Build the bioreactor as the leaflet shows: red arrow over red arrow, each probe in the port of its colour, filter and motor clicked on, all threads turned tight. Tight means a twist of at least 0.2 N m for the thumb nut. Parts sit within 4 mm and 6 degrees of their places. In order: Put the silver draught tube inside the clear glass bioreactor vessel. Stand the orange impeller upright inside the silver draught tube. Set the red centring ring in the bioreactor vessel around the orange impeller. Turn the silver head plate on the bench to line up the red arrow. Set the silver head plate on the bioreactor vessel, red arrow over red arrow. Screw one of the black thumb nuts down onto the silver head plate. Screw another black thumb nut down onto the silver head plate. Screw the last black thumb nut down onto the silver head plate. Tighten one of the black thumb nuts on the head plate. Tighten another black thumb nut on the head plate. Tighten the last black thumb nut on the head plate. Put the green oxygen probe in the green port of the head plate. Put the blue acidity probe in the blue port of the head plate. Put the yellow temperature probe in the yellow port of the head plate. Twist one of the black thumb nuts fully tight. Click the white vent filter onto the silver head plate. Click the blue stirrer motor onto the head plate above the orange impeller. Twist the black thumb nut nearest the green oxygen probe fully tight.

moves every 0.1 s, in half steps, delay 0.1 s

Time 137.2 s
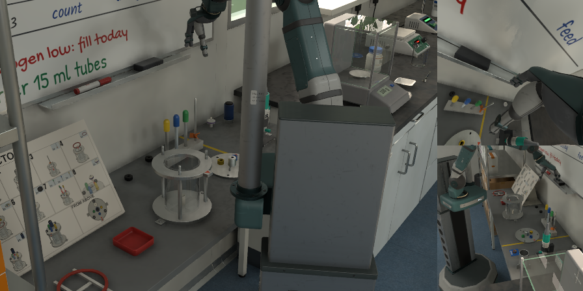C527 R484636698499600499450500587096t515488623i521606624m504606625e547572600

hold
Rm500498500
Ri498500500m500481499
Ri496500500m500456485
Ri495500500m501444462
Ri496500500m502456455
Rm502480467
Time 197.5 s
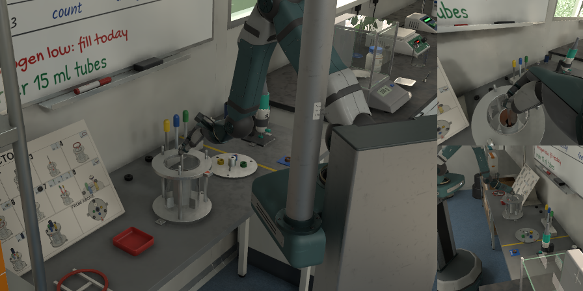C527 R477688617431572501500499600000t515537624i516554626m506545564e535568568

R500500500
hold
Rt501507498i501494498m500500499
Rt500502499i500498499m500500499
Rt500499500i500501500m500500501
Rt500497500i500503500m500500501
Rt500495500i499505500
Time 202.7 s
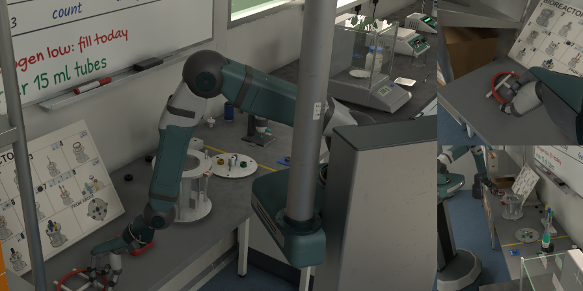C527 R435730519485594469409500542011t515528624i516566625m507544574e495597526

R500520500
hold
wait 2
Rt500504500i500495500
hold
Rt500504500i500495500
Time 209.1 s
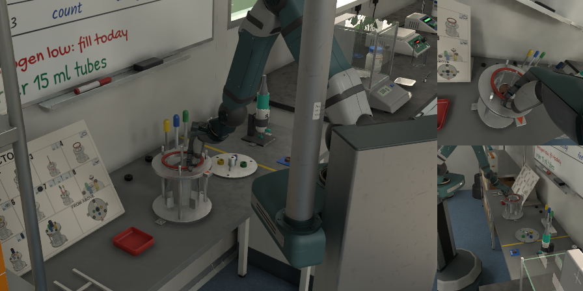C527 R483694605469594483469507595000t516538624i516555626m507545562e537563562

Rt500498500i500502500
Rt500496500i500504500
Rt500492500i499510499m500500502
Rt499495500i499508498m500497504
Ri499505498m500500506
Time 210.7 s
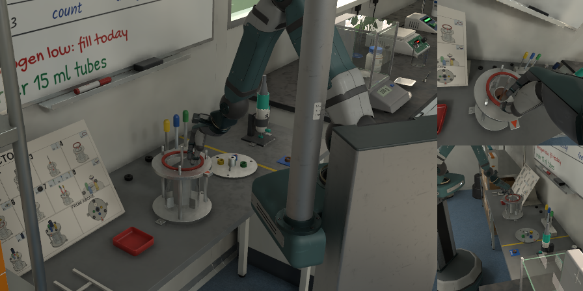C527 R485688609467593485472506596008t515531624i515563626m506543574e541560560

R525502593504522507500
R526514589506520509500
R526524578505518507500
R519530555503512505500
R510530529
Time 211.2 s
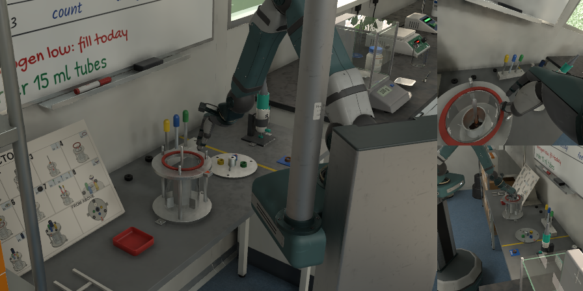C527 R489688629459591494488501599008t515531624i515563626m506543574e542565570

R504524507
R498514498
R495508493500498500500
R490502490500496500500
R492500491
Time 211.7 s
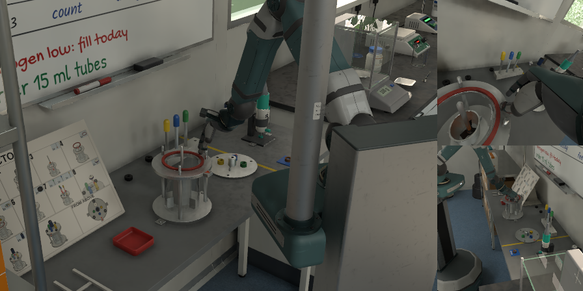C527 R490694634458591496492500600008t515531624i515563626m506543574e541569574

hold
Rt501498501
hold
R500496500t501491501i500506500
R501482504502498498500t501484501i500510500
R504468511505496495500t502482500
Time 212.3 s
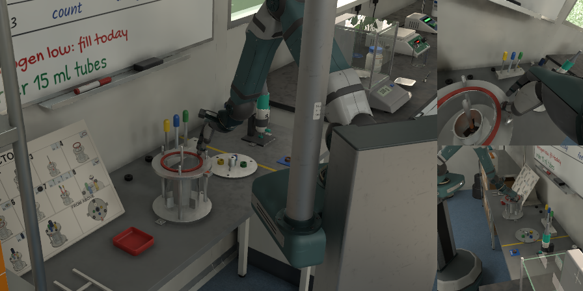C527 R489694633458591496490500600007t514531624i515564626m506543574e540569574

R513476526510488488500t502489500
R520496541516482480500t500499500
R522516551520476476500
R523522555520476476500t499504500
R525526552519476474500
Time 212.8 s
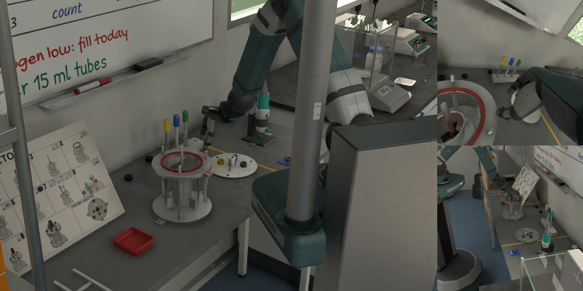C527 R493691640470595501478492597026t516517625i515573626m506543574e543568575

R527526552519476474500
R527530552519476474500
R525530552519476474500
R524532550519476474500
R524532550519476472500
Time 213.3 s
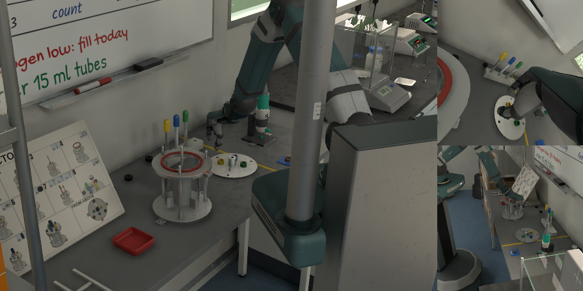C527 R499698653489599512457485589024t515520625i515573626m506543574e543576583

R524532550519476472500
R524534550519476472500
R524536550517476472500
R526536550517476472500
R526538548517476472500
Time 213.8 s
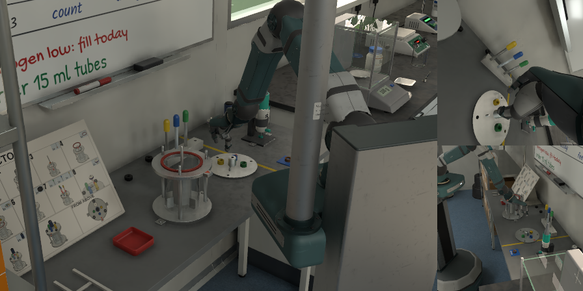C527 R507707667511595528433486573024t515520625i515573626m506543574e543586591

R524540548517476472500
R524544548517476472500
R523546546515478473500
R520546537512482477500
R513540526509488484500
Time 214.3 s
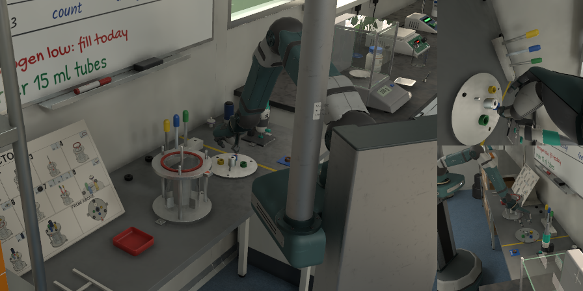C527 R513718680526585545417496556024t515520625i515573626m506543574e544598598

R509524513507492493500
hold
R500500500500500500500
hold
R500500500500500500500
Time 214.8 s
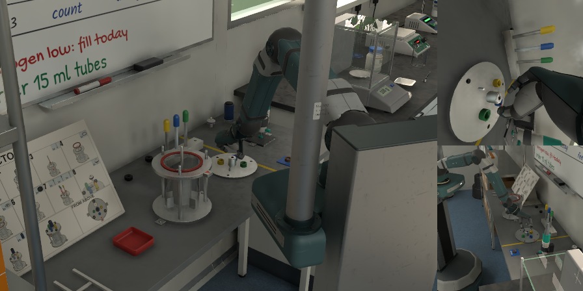C527 R516723684530581551414500551024t515520625i515573626m506543574e544604601

R500502498
R500512498
R500524500
R500530500
R500530500
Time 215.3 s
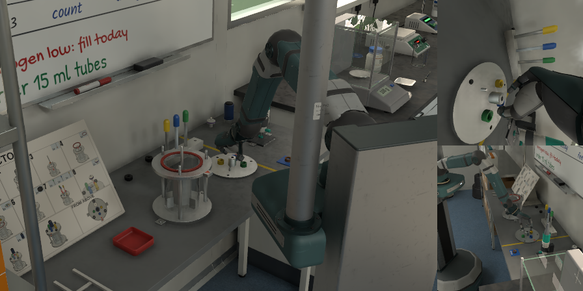C527 R515725684530581551414500551024t515520625i515573626m506543574e544606601

hold
R500508500
R500500500
hold
hold
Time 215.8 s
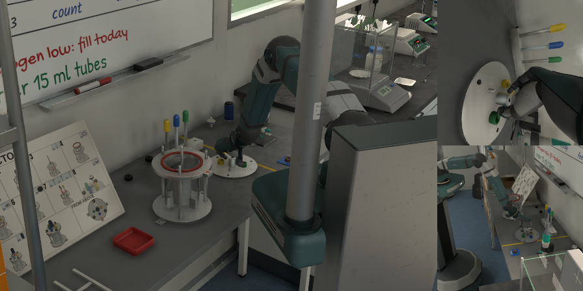C527 R515729684530581551414500551024t515520625i515573626m506543574e543610602

hold
Rt500505500i500494500
hold
Rt500505500i500494500
Rt500505500i500494500
Rt500505500i500494500
Rt500505500i500494500
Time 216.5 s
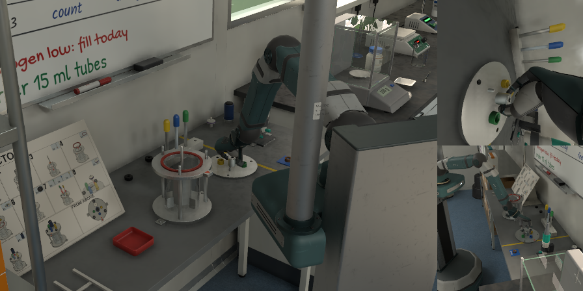C527 R515729684530581551414500551015t515525625i515567626m506543574e543610602

Rt500501500i500497500
Rt500508498i501491497m500500499
Rt501516495i502483494m500500497
Rt502522492i504478491
Rm500500497
Rt502522493i504478492m500500497
Rm500500497
Rm500500497
hold
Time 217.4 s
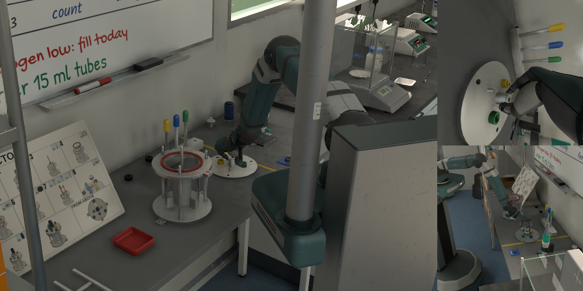C527 R515729684530581551414500551010t516528624i517563626m506544569e544610602

R500498498m500500497
R500494498
R500492500496502503500
R500492502489510506500m500500497
R501490506482518512500
R502490508477524517500
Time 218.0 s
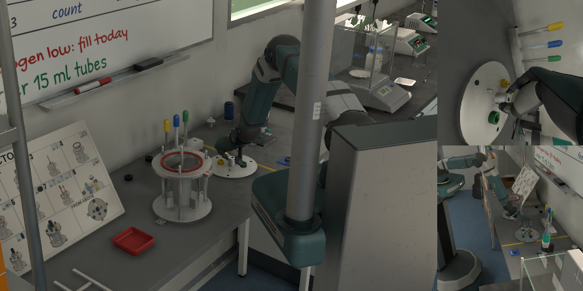C527 R515729684529583547415500553010t516528624i517563626m506544565e544609602

R502490508475530519500m500501499
R503492505474534522500
R503494505476536523500
R505494505478538525500
R505494505482538524500
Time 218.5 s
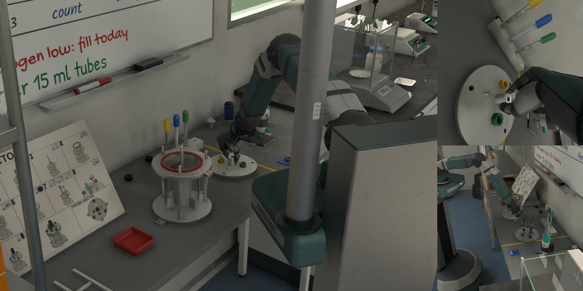C527 R516728684524594524430500571010t515528624i517563626m506544563e545609602

R505494503484538524500
R505494503485538525500
R504496501487540525500t505522493
R506496501489540527500
R506496501491540526500
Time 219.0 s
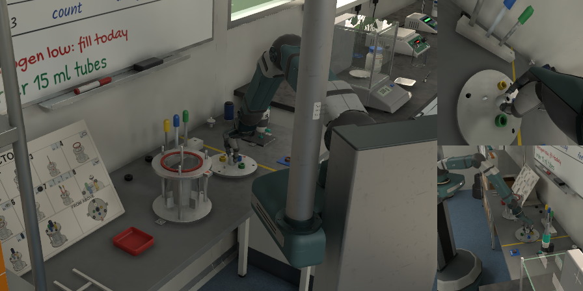C527 R516728685505600502461500592010t514528624i517563626m506545563e547609603

R506496501493540528500
R506496499495538527500
R506496499498538529500
R506496499498538531500
R505498497500538533500
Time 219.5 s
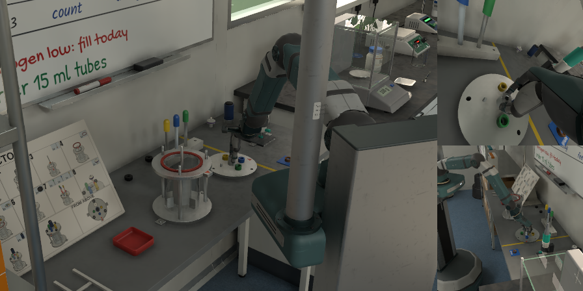C527 R516728685480598499495500600010t515528624i517563626m506545563e549608604

R505498497502536532500
R507498495507534533500
R507498495509532535500
R505500495509532537500
R505502495511530536500t506522493
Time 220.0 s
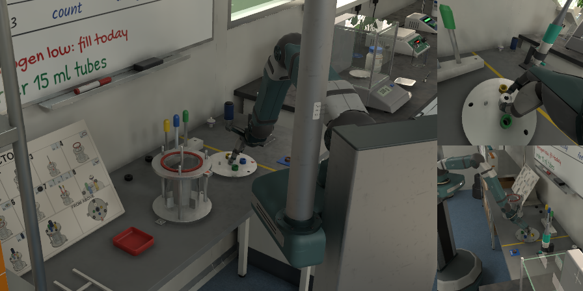C527 R517728685454588513526499596010t515528624i517563626m506545563e550609604

R505502493516526538500
R505502493518524537500
R503502495517520535500
R503502495514514528500
R501502496510508518500
